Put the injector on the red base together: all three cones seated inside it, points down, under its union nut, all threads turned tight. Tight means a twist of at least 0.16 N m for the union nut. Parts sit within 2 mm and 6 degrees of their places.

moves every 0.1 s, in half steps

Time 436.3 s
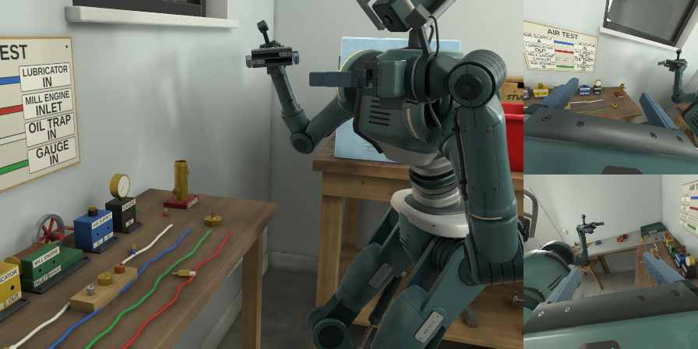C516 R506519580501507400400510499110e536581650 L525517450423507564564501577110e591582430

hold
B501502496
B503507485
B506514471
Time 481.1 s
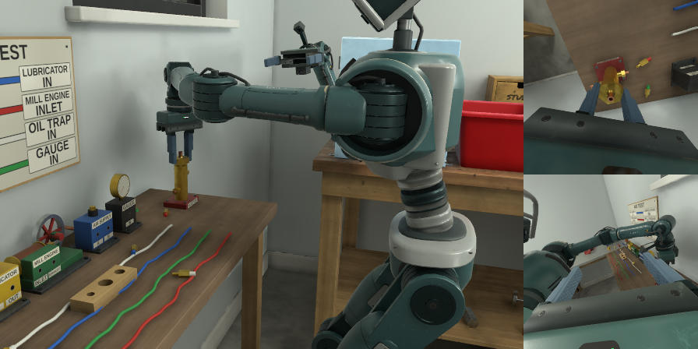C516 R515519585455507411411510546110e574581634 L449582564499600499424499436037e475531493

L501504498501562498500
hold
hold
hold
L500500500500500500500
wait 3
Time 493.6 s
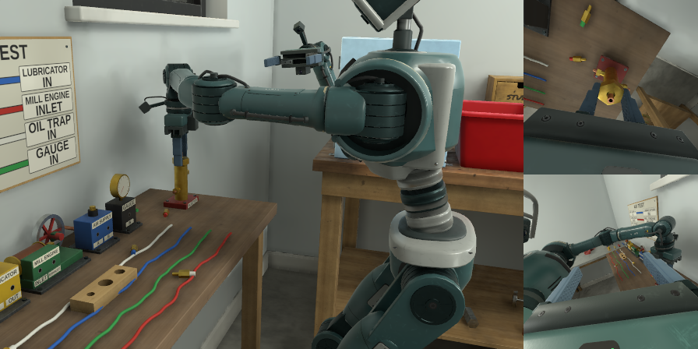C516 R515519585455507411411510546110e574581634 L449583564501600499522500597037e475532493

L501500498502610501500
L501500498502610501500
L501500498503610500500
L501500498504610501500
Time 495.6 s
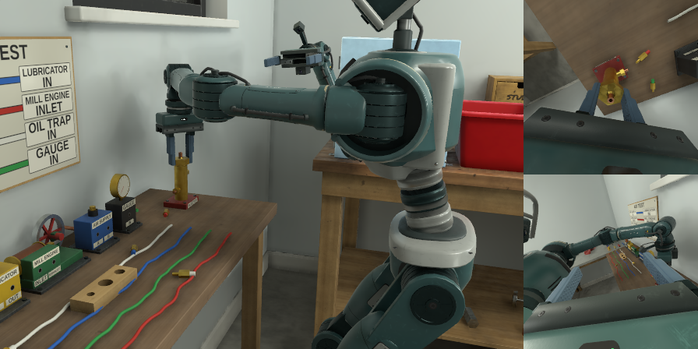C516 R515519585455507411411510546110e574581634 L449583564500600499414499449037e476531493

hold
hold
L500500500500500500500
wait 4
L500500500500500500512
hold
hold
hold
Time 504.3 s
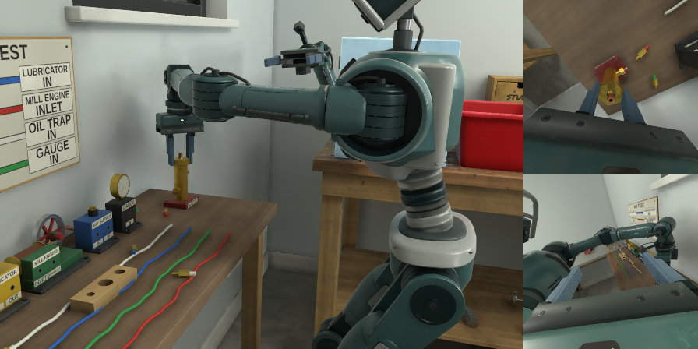C516 R515519585455507411411510546110e574581634 L449583564499600499412499452040e476531493

hold
hold
L500500500500496500500
L501500498501462498500
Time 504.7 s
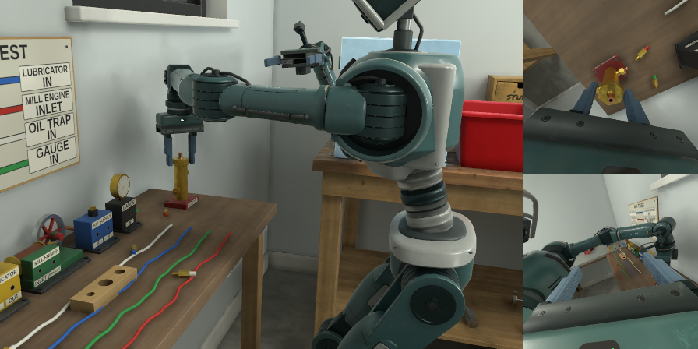C516 R515519585455507411411510546110e574581634 L449583564499600499413499451048e476531494

L501500498501420498500
L501500498501396498500
L502500501501392498500
L500500500498390499500
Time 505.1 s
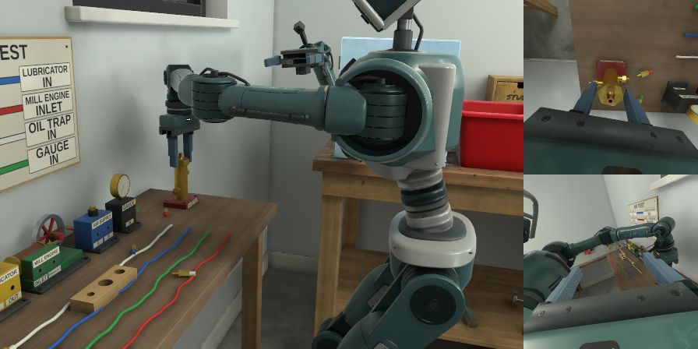C516 R515519585455507411411510546110e574581634 L449583564500600500453500412048e475531493

L500500500498390499500
L500500500498390499500
L500500500500390500500
L500500500500390500500
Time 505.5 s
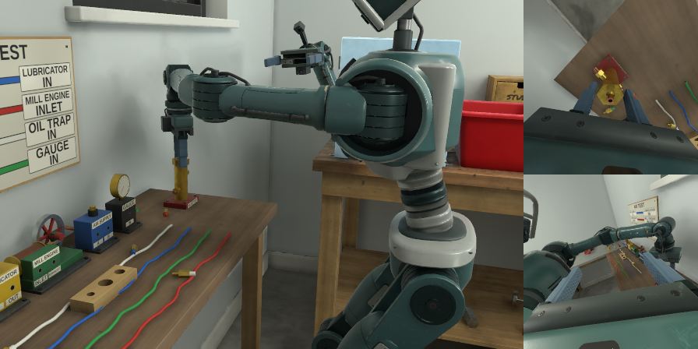C516 R515519585455507411411510546110e574581634 L449583564500600500541500409048e475531493

L500500500500390500500
L500500500498390499500
L500500500498390499500
L500500500500390500500
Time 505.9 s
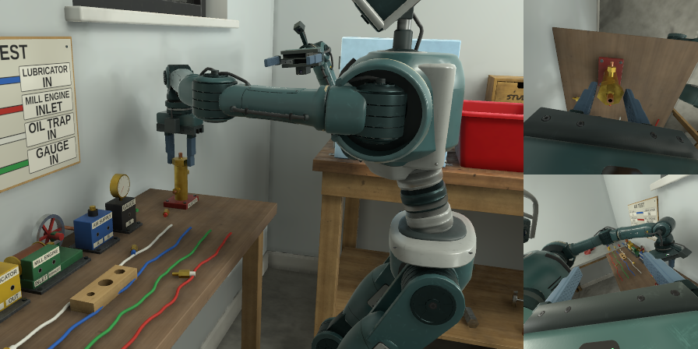C516 R515519585455507411411510546110e574581634 L449583564500600500594500466048e475531493

L500500500500392500500
L500500500500392500500
L500500500498390499500
L500500500498390499500
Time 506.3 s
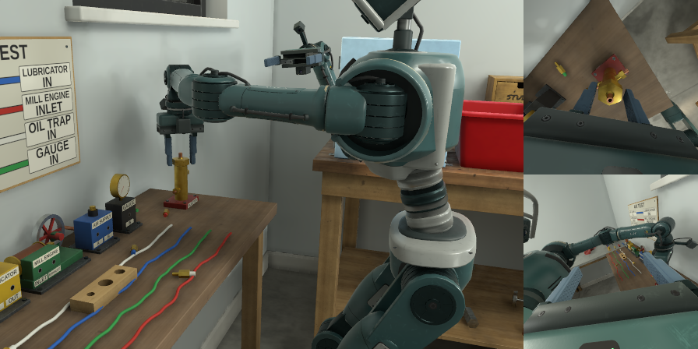C516 R515519585455507411411510546110e574581634 L449583564500600500590500544048e475531493

L500500500500390500500
L500500500500390500500
L500500500498390499500
L500500500500390497500
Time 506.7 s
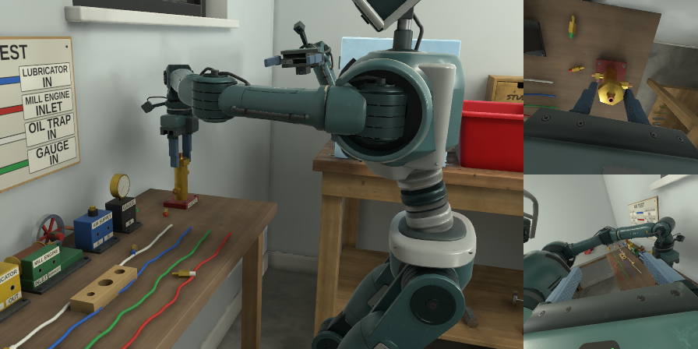C516 R515519585455507411411510546110e574581634 L449583564500600500530500595048e475531493

L500500500500390500500
L500500500500390500500
L500500500498390499500
L500500500498392499500
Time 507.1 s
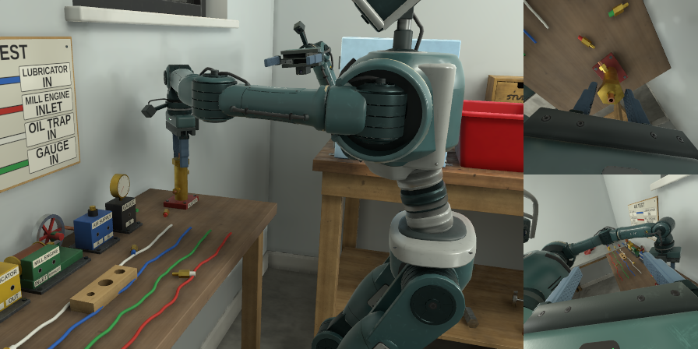C516 R515519585455507411411510546110e574581634 L449583564500600500452500588048e475531493

L500500500498394499500
L500500500500426500500
L500500500500468500500
hold
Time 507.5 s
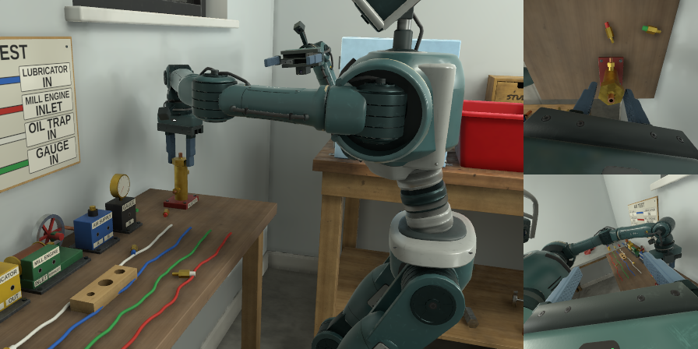C516 R515519585455507411411510546110e574581634 L449583564500600500414500551048e475531493

L500500500500500500482
hold
hold
hold
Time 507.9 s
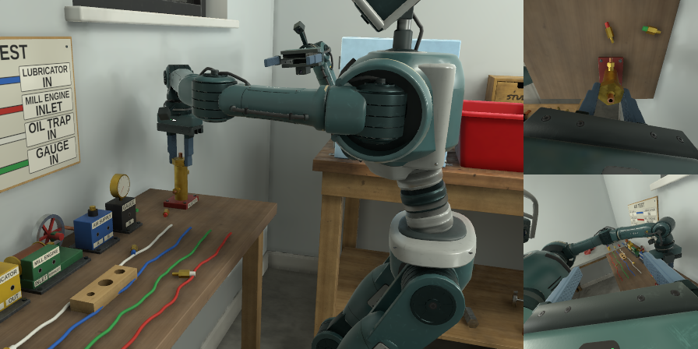C516 R515519585455507411411510546110e574581634 L449583564500600500414500551038e475531493

L501500498500504500500
L501500498500538500492
L501500498500582500500
L501500498500608500500
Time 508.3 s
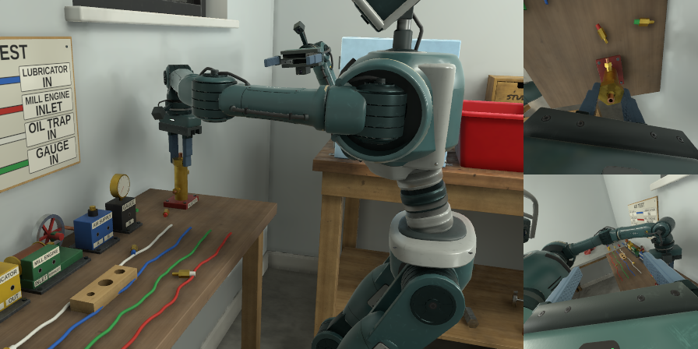C516 R515519585455507411411510546110e574581634 L449583564500600500432500573037e475531493

L501500498500614500500
L501500498502614501500
L500500500502614501500
L500500500502614501500
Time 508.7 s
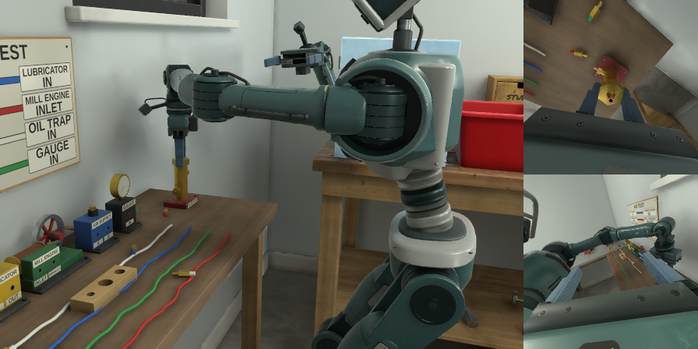C516 R515519585455507411411510546110e574581634 L449584564500600499507501600037e475531493

L500500500502614501500
L500500500503614500500
L500500500503614500500
L500500500504614501500
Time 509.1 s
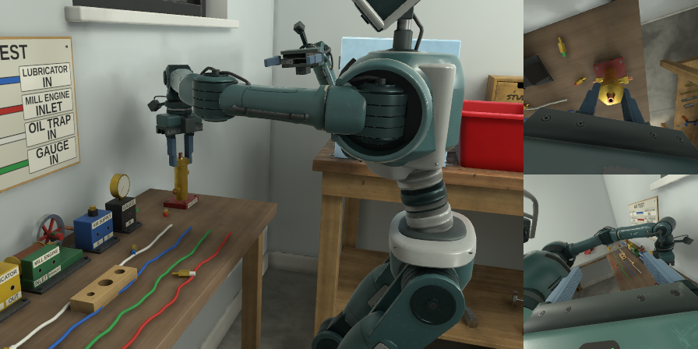C516 R515519585455507411411510546110e574581634 L449584564500600499579501562037e476531494

L502500501504614501500
L502500501503614500500
L502500501503612500500
L502500501503612500500
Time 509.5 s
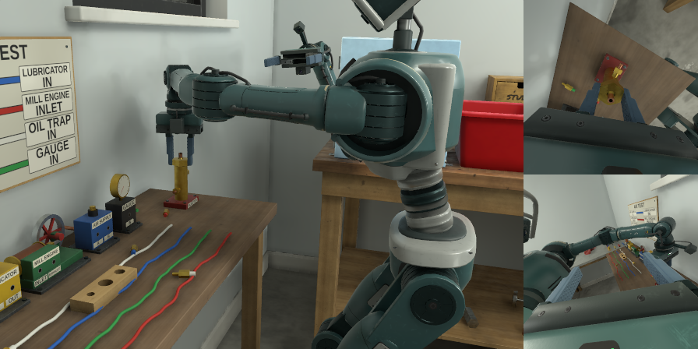C516 R515519585455507411411510546110e574581634 L449584564500600499600500494037e475531493

L502500501503614500500
L502500501503614500500
L502500501503614500500
L503500500503614500500
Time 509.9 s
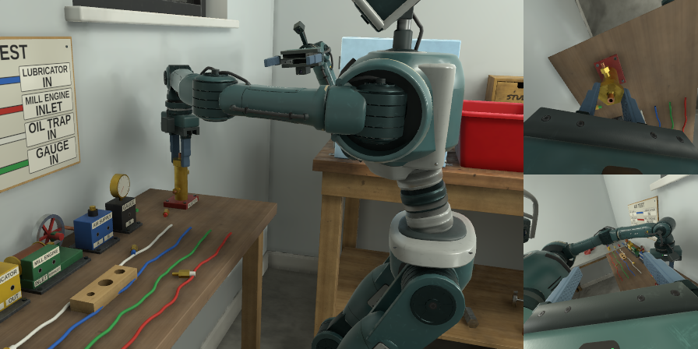C516 R515519585455507411411510546110e574581634 L449584564500600499554499416037e475531493

L503500500503612500500
L503500500503590500500
L503500500501564498500
L503500500501550498500
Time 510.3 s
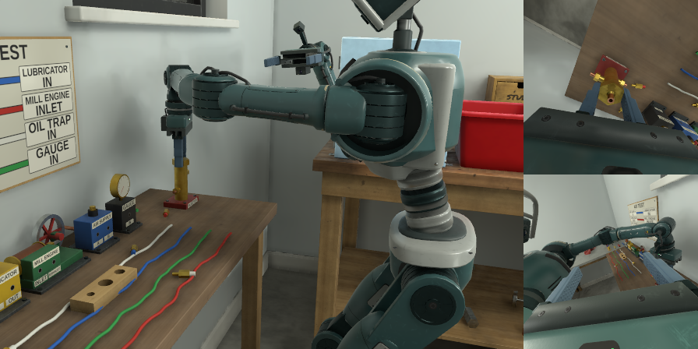C516 R515519585455507411411510546110e574581634 L449584564499600499491499400037e475530493

L503500500501546498500
L503500500501544498500
L503500500501544498500
L503500500501530498500
